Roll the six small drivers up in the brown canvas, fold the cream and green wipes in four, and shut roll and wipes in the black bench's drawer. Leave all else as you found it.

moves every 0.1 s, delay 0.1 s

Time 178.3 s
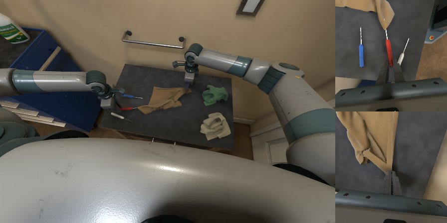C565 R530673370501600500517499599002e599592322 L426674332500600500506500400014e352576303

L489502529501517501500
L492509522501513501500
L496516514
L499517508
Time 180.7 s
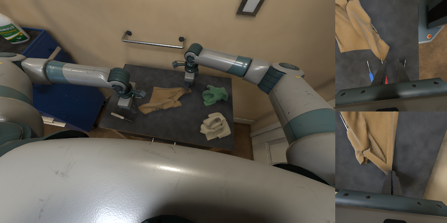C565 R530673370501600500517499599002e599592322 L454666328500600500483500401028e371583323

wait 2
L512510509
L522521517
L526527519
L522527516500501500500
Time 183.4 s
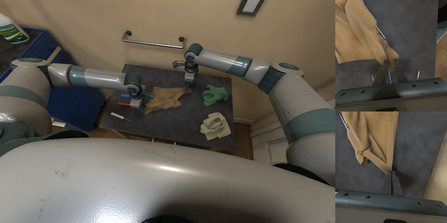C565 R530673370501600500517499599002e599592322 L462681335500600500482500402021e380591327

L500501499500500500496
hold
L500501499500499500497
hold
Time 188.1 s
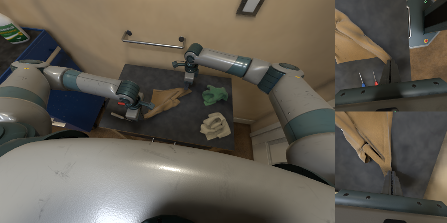C565 R530673370500600500517500599002e599592322 L463669315500600500483500401002e379592326

hold
hold
L500499500
hold
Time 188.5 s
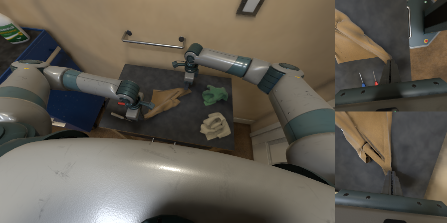C565 R529673370500600500517500599002e599592322 L463669316500600500483500401002e379592326

hold
hold
L499499498
L498499497
L498499496
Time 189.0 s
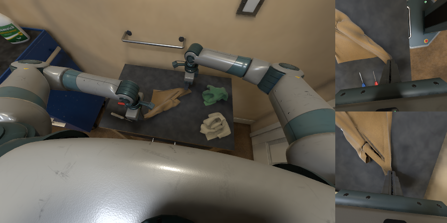C565 R529673370500600500517500599002e599592322 L463669316500600500483500401002e379592326

L497499495
L497499494
L496500493
L496500493
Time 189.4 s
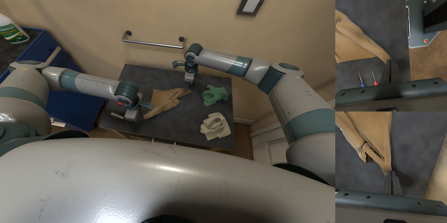C565 R529673370500600499517501599002e599592322 L462669315501600501483501401002e378592325

L496500493499500501500
L496500493
L496500493
L496500492
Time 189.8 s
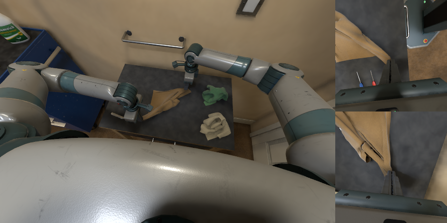C565 R529673370500600499517501599002e599592322 L461669313501600500483501401002e378593324

L495499492
L495499492
R501499499500500500500 L501499500500500500500
L501499501499500501500
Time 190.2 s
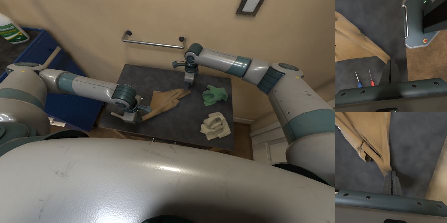C565 R529673369499600499517501599002e599592322 L460669312501600501484501401002e377593323

hold
L500499499
hold
hold
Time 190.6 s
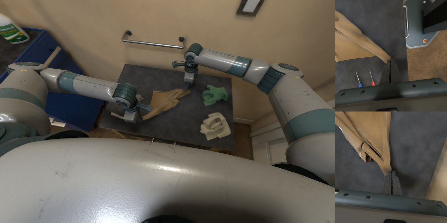C565 R529673369499600498517502599002e599592322 L461669313501600500484500401002e377593324

hold
hold
hold
hold
hold
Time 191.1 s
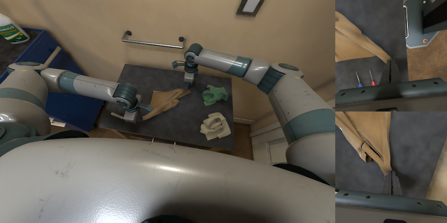C565 R529673369499600498517502599002e599592322 L461669313501600500484500401002e377593324

hold
hold
hold
hold
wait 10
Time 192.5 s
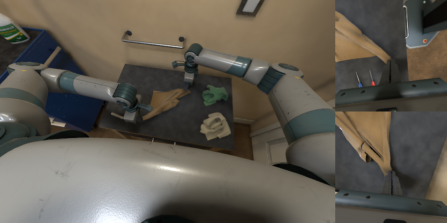C565 R529673369499600498517502599002e599592322 L461669313501600500484500401002e377593324

hold
hold
hold
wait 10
L503498502499501501500
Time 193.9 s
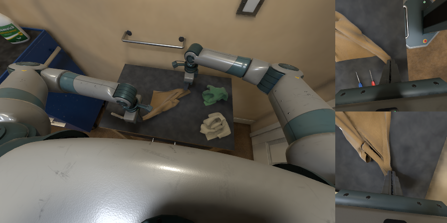C565 R529673369499600498517502599002e599592322 L461669313501600500484500401002e377593324

L507497506
L511496510
R502499500501500500516 L512496511
L510496508
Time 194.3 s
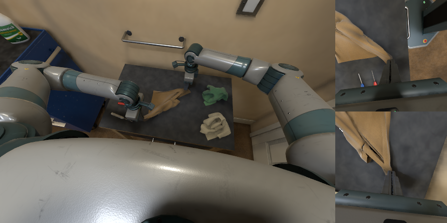C565 R529673369499600499517501599004e599592322 L463669315500600499483499401002e379593326

hold
hold
R500499499500500500517
hold
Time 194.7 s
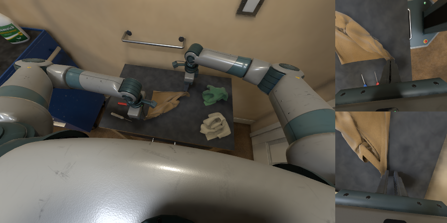C565 R529673369499600499517501599032e599592322 L465668317500600499483499401002e382592328

R500498499
R502492499
R504485498 L501498500
R509476494501500502500 L503494501
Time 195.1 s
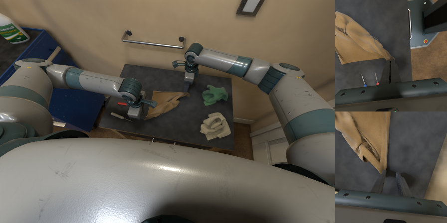C565 R529672369499600499517501599035e599592322 L465668317500600499483499402002e382592328

R512471489501500504500 L505489503
R516474481502500509500 L509483506
R517480473503500514500 L512478509
R518485468503500517500 L514474511
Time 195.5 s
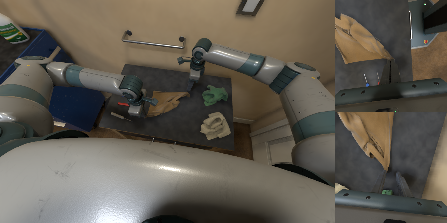C565 R533663366493600501517500599035e607589319 L467664319500600499483499402002e383591329

R518487466503500519500 L514473511
R518486466504500519500 L514473511
R517487466504500519500 L514473511
R514488471503500516500 L513473511
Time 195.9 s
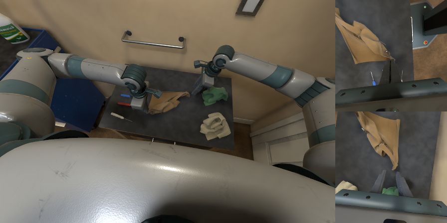C565 R540658353469595506517499599035e630592301 L472654323500600499483499402002e388586335

R511491478502500512500 L513474510500501500500
R506494487501500507500 L512476510
L512477511
L512477511
